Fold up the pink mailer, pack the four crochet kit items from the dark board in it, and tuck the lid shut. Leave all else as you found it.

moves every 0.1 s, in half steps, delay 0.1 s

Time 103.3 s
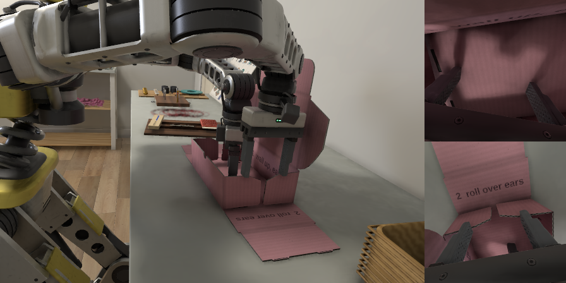C518 R532565395498600500405498468073e502497332 L519583434502600500496500400100e487516498

hold
hold
L495504506500498503500
L494466510500494503500
L493420520499474502500
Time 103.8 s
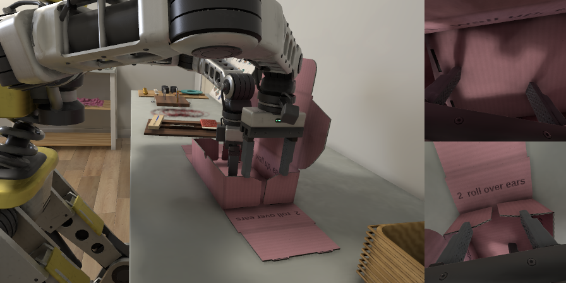C518 R532565395499600500405499468072e502497332 L519583435501600500496500400100e487515498

R496530499 L492392538500454500460
R495530496 L485406561500452500460
L480432583500462500460
L476466603499480502460
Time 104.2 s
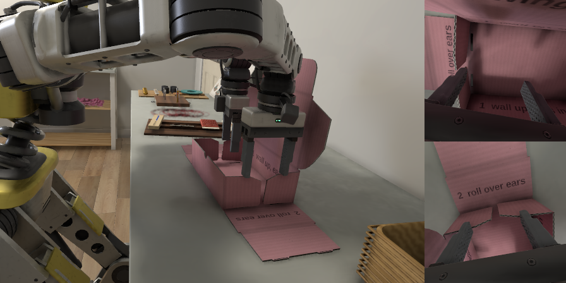C518 R532565396499600500405499468073e502497332 L516564443501600500522500402068e483506507

L474492614500494503460
L472510620502498501470e427504587
L472522617502500501500e422510580
L474542609e424522569
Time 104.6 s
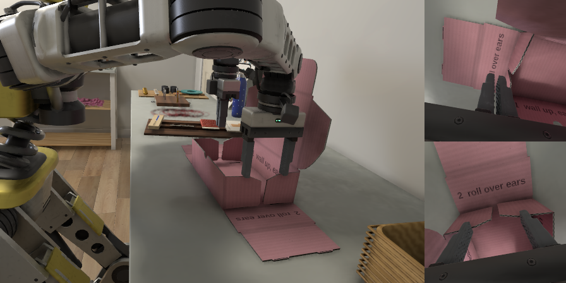C518 R532565396499600500405499468073e502497331 L510560467501600500531500405000e470504526

L476564600e424528559
L477574593
R495530496 L479570581
L486560554
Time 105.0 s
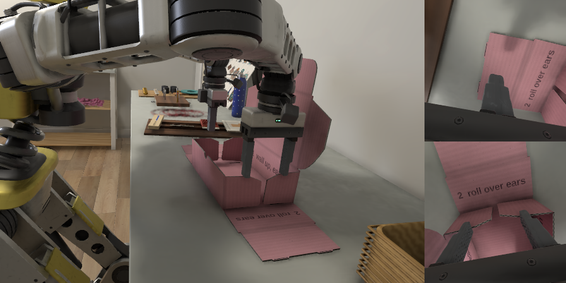C518 R532565396499600501405499468073e502497331 L504571489500600500531500405000e453510539

L495548527
L501540508
L502534501
L503522500
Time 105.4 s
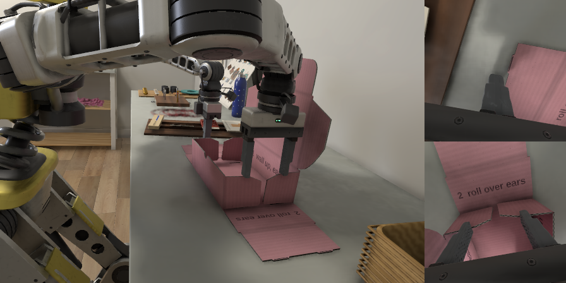C518 R532565396499600500405499468073e502497331 L502582496500600500531500405000e448514542

hold
hold
L507510488
L511508475
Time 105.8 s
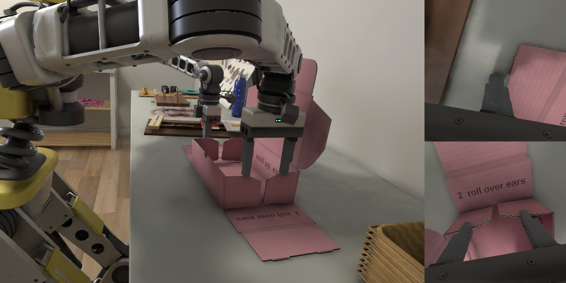C518 R532565396499600500405499468073e502497331 L502584496500600500531500405000e448515542

L513508472
L509508476496500499500
L506502484490500497500
L507494485482500493500
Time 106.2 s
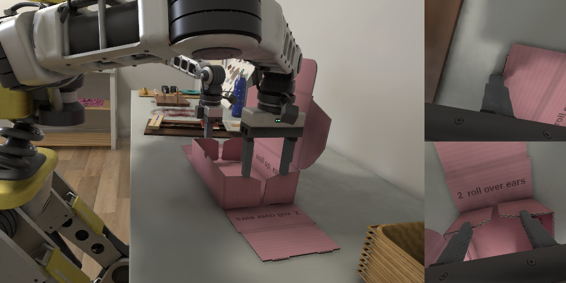C518 R532565396499600500405499468073e502497332 L503584494500600500531500405000e451515541

L507480482469500490500
L508468481458502485500
L507464480450502484500
L510462472449500483500
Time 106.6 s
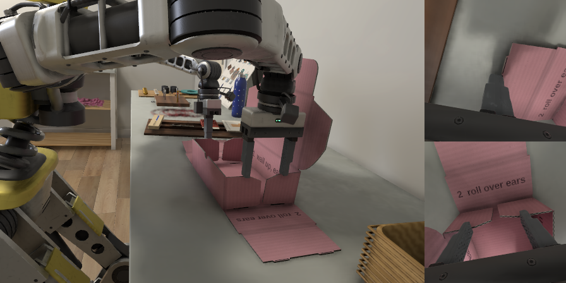C518 R532565395499600500405499468073e502497331 L503579493507597478530477407000e442515544

L512466463459500486500
L515472458469500490500e490498502
L515486455
L516490459
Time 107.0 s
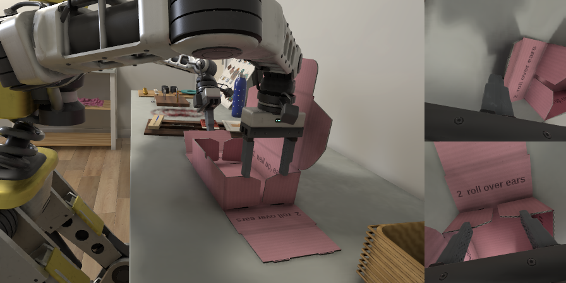C518 R532565396499600500405499468073e502497331 L505573487516587454527451417000e434516547

R495530496497498503500 L515470460504500501500
L515442460510500503500
L517430449520500504500
R495530496499500504500 L522436440530498502500
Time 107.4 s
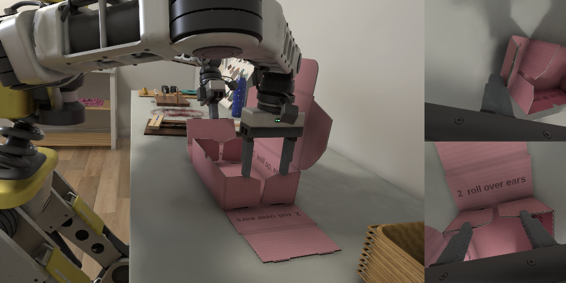C518 R532565396500600500405500468073e502497331 L508564478515590458528456415000e441514545

L524448431538496501500e599442445
L526460425541496501500e608438424
L528476424541496498500
L526488425538498495500
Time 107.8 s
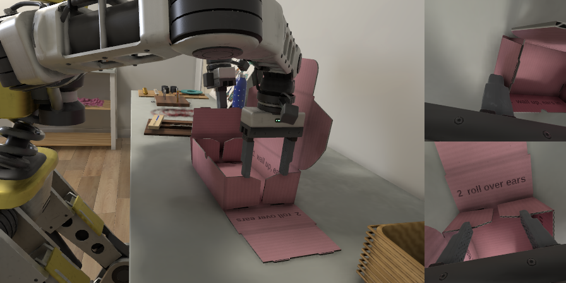C518 R532565396499600500405500468073e502497331 L513554464515598485530481407000e461503534

L522498440531498492500
L516506459525500489522
L510518479517500486500
L505530491509500484540
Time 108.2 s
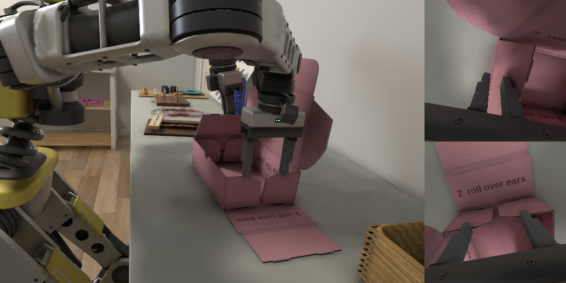C518 R532565396500600500405500468073e502497331 L516553453522597507531500405021e476496516

R497530495 L502540494504500483538
L505544488504502483529
L505546491506502484500
L504544493504500483504
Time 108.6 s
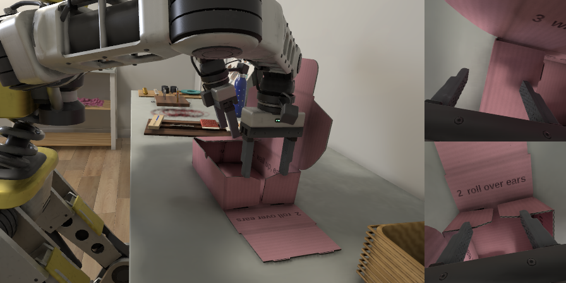C518 R532565396499600501405500468073e502497331 L517561451535593512531501405078e478497513

L501544498504500483500
L501544498506500484500
L503544500506500487497
L503544500505500488479
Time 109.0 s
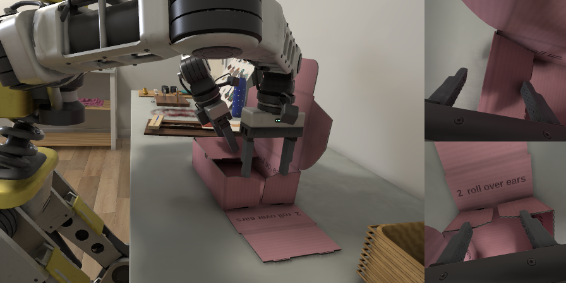C518 R532565396499600501405500468073e502497331 L517570451547587515531500405082e481501511

L502538501504500493500
L500530503504500495481
L499518507
L500508513500500500485
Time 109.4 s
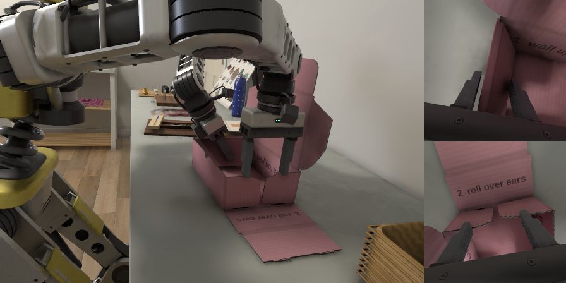C518 R532565396499600501405500468073e502497331 L517577451552583517531500405043e482506509

L497504516
L499502517502500501490
R495530496 L499504517503498503485
R497530495 L497504519504498501490
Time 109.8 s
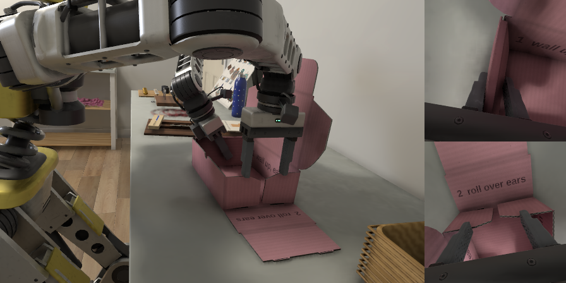C518 R532565396499600501405500468073e502497331 L516577452553584515530498405024e481506511

L499506517506498502490
L500506513506498502490
L500506513505498504490
L501506511505498504492
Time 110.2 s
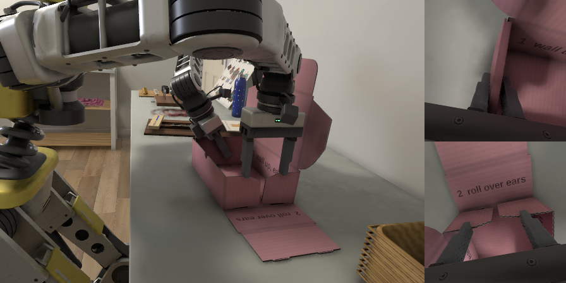C518 R532565396499600501405500468073e502497331 L516577453553583515531498405016e481506512

L501506508506498502492
L501506508506500502493
L502506504503500503495
R495530493 L502506504503500503495
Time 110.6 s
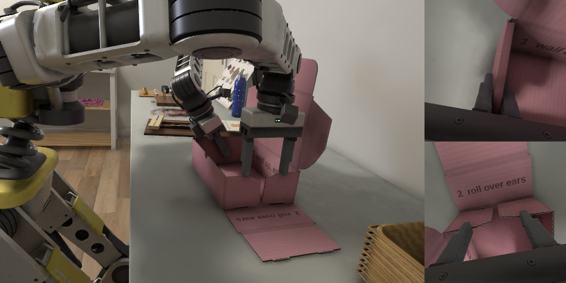C518 R532565396499600501405500468073e502497332 L516577454553583516531499405009e480506512

L502506504503500503495
hold
hold
L503506503
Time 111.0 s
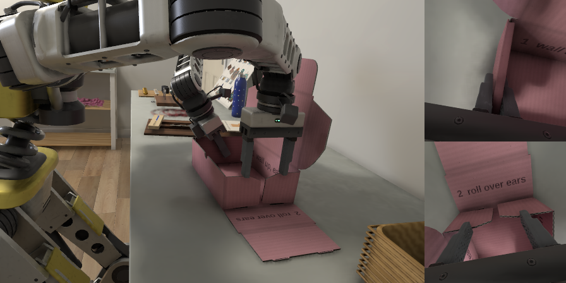C518 R532565396499600501405500468073e502497331 L516577454552583517531500405009e481506512

hold
hold
L503502500500500500500
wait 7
L503502500500500500508
hold
L503504500
L502510501
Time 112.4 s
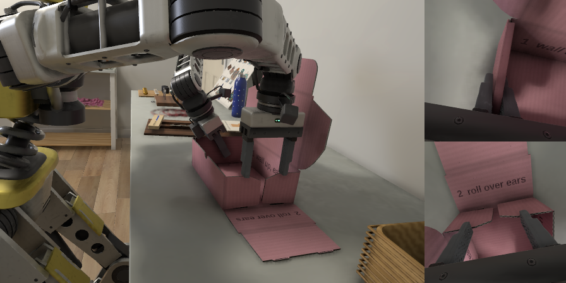C518 R532565396499600501405500468073e502497331 L516577454552583517531500405009e481506512

L502520501
L502528501500500503500
L502532501
L503532503
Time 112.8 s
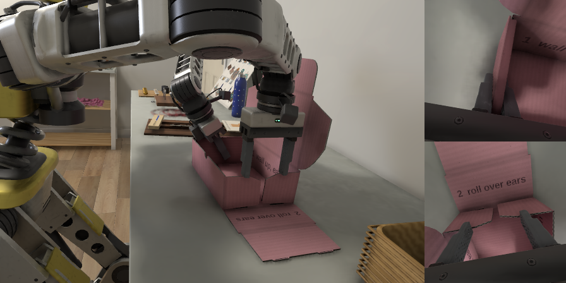C518 R532565396499600501405500468073e502497331 L516578454552583517532500405009e481507512

L503536503
L503538503
L505538504
L505538504
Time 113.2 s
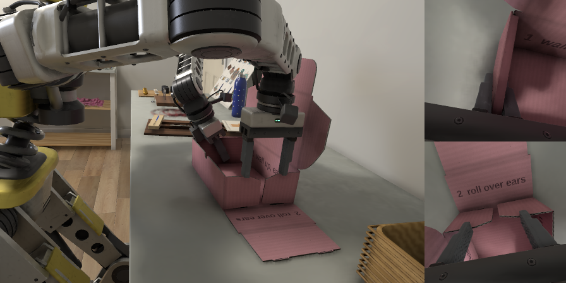C518 R532565396499600501405500468072e502497332 L516580454550585517532500405010e481508512

R497530495497500503503
R498530493497500503503
R498530493497500503503
R498530493497500503503
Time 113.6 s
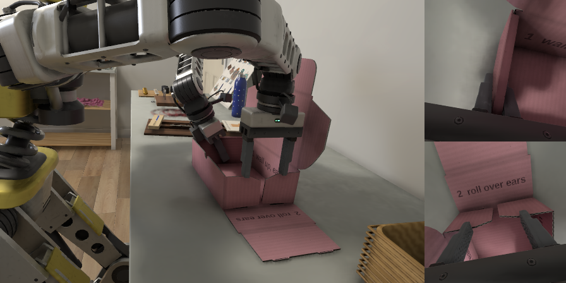C518 R532565396499600501405500468072e502497332 L515580454550585516532500405009e481508512

R498530493497500503503
R498530493497500503503
R498530493497500503503
R498530493497500503503
R498530493497500503503
R498530493497500503503
R498530493497500503503 L506534505502502494490
R498530493497500503503 L506530505
R497526495497500503503 L505526504
